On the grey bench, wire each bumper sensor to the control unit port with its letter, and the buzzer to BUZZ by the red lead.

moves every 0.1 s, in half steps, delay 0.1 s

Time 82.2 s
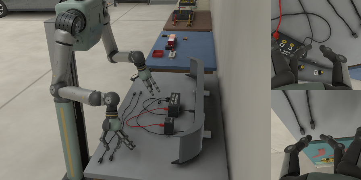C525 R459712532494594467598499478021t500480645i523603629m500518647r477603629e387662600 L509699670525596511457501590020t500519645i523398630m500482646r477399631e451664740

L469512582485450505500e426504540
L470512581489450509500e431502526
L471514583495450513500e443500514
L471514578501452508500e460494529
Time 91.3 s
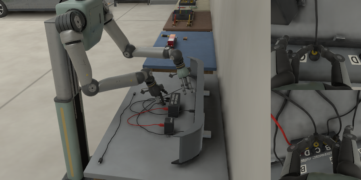C525 R530716652541590512516479596006t500488643i523584643m500512646r477589640e429662602 L576705679535593490524501597006t500512643i523422645m500488645r477423645e480653731

Ri500509494r500510492
Ri500509493r500508493
Ri500509493
Ri500509493
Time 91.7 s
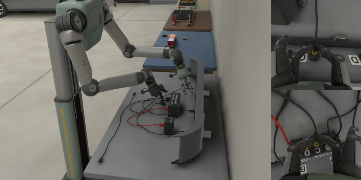C525 R530716652541590512516479596006t500488643i523593637m500512646r477599632e429662602 L576705679535593490524501597006t500512643i523422645m500488645r477423645e480653731

Ri500508493
hold
Lt500468480m500550456
hold
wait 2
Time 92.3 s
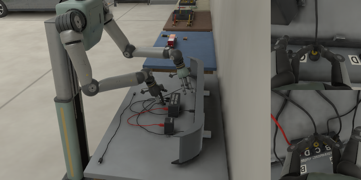C525 R530716652541590512516479596006t500488643i523600631m500512646r477601631e429662602 L576705679535593490524501597006t500512643i523422645m500488645r477423645e480653731

hold
hold
R496498500
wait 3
R504494498 L503500497502502499500
R509490496 L508504494
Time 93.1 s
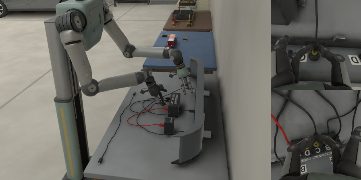C525 R530716652541590512516479596006t500488643i523601631m500512646r477601630e429662601 L576705679535593490524501597006t500512643i523422645m500488645r477423645e480653731

R511490495 L508504494
R509494496 L508500494
R509496496 L509498496
R509498496 L507498497
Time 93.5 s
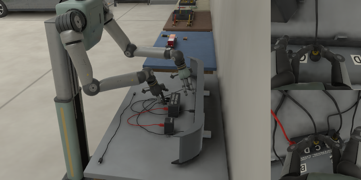C525 R532714651541590512516479596006t500488643i523601631m500512646r477601630e430662603 L579706678536593491525500597006t500512643i523422645m500488645r477423645e482651730

R512498497 L510498498
R514498498 L514496496
R518498496 L517496494
R522498495 L522498495
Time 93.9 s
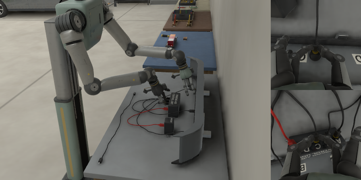C525 R535714651541590512516480597006t500488643i523601631m500512646r477601630e433661603 L580706678535593491525500597006t500512643i523422645m500488645r477423645e484650729

R524498494 L524498494
R522498495 L525496493t500467478m500549459
R520498496 L522498495
hold
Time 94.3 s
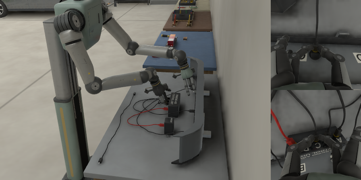C525 R536714650540591512516480597006t500488643i523601631m500512646r477601630e435660604 L582706678535593492525499597006t500512643i523422645m500488645r477423645e487647728

hold
R505498498t500518491i500501499m500468481r500501499 L504498498t500482491m500530484
R494498501t500500499i500501500m500499500r500501500 L494498501t500500501m500501500
R494498501t500499500m500500501 L494498501t500501500m500501500
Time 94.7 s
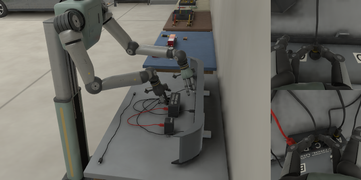C525 R536714650541591512516479597007t500488644i523601631m500513646r477601631e434661604 L582706678535593491525500597007t500512643i523422645m500487646r477423645e486649729

R494494501m500500499 L494496501m500500499
R488474503t500500499i500499501m500499499r500499501 L492484501t500500499m500500499
R478456501t500499500i500498502m500500499r500498502 L486470502t500500499i500498499m500499499r500498499
R460446483500508500500t500497500m500503500 L476458504500498500500t500502500m500498500
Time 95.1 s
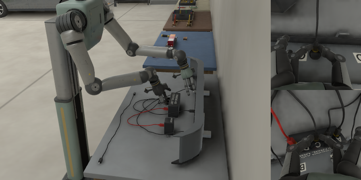C525 R536712650541590512516479596011t500486644i523601631m500514646r477601630e433661604 L582705678535593491525500597012t500514644i523422645m500485646r477423645e485650729

R441450461498516501500t500496501i500502499m500504500r500501499 L465454509500494500500t500503501i500490495r500490495
R431464439496522502500t500496501r500503498 L448458512500486500500t500504501i500486492m500497501r500484491
R429480424495528504500t500496501i500502498 L432470515501480502500t500504501i500486492
R431488419495530504500 L427482517501474502500i500488492r500489493
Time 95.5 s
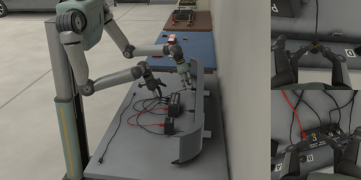C525 R522702640542591506529481594017t500483644i523601631m500518646r477602629e417665607 L572695680536593493518500598016t500517644i523411639m500483646r477410639e475656729

R430490417495530504500i500503498 L425490518500470500500i500490493r500491494
R431492419495530504500 L425496518498470501500i500492494r500492494
R431492419497530503500r500502498 L423498519499470503500
R433490418497530503500i500501499 L424500521499468503500i500498498
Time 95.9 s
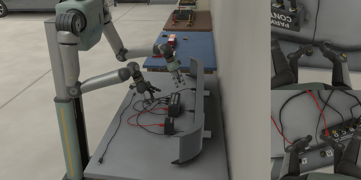C525 R509700624539592495548484586020t500481645i523601630m500518646r477601631e404666606 L558693684536593500499501600019t500519644i523399631m500482646r477400631e466660733

R433490418496530506500 L426504520498466501500r500499499
R436494419496530506500 L426506520500466500500
R437498418497532503500 L427508522501464502500i500498498
R439502413497534503500 L428510521499464503500i500497497
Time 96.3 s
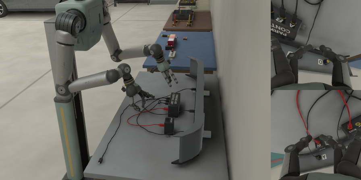C525 R494699606533593485567488573020t500480645i523603629m500518646r477601631e390664610 L542694689535593508474501596019t500519644i523400631m500482646r477398630e457663741

R440506411497536503500 L426510520498464501500t500501500
R440508411497536503500 L427510522496462506500r500498498
R441506412497536503500 L429510523493462510500
R443508412497536503500 L428510521491464510500
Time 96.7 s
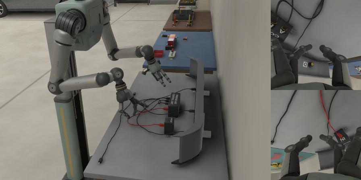C525 R480700587526594476584491553020t500480645i523602629m500518646r477601631e380662612 L526696694529594516448501585020t500520644i523400631m500482646r477399631e451663749

R443508412497534503500 L427510524490464511500
R442508410497536503500 L427510524485464507500
R442508410498536505500 L427510524483464501500
R442508410498536505500 L428512525484464503500
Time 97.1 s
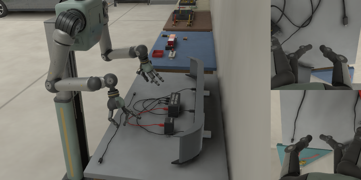C525 R467703567515594469596494529020t500480645i523602629m500518646r477601631e377661615 L510699699517597515426503567020t500520644i523400631m500482646r477399631e438664752

R441508408497536503500 L428518525485464507500
R444510409499536503500 L436528520493464510500
R448514407500536504500 L446536517502464510500
R459524413500532504500 L460540513507470506500
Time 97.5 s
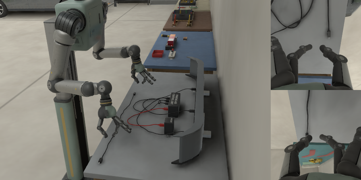C525 R452706545502594467600497498020t500480645i523602629m500518646r477601631e382663615 L493704705509599510408504540020t500520644i523400631m500482646r477399631e423662759

R469530422499528503500 L469542509510476502500
R479530439498522501500 L476534506513480499500
R488524459499514498500 L482524504514486496500
R493512479 L489514505510492498500
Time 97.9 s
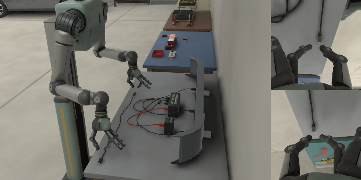C525 R446712529494594467598499479020t500480645i523602629m500518646r477601631e384663607 L487712707506598520403501523020t500520644i523400631m500482646r477399631e428660766

hold
R499498503498500501500
R499498503
hold
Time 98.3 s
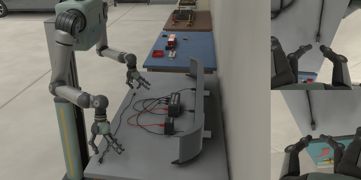C525 R446714528494594467597499477020t500480645i523602629m500518646r477601631e384662606 L486713707506597524402501521020t500520644i523400631m500482646r477399631e429660766

hold
hold
R500498504
L498498501
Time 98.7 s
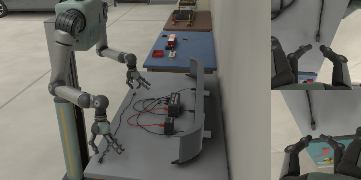C525 R446714528493594467597499477020t500480645i523602629m500518646r477601631e384662606 L486713707506597523402501521020t500520644i523400631m500482646r477399631e429660766

hold
hold
hold
R494516507 L495518498508500499500
R492532512501498502500 L490536498516500497500
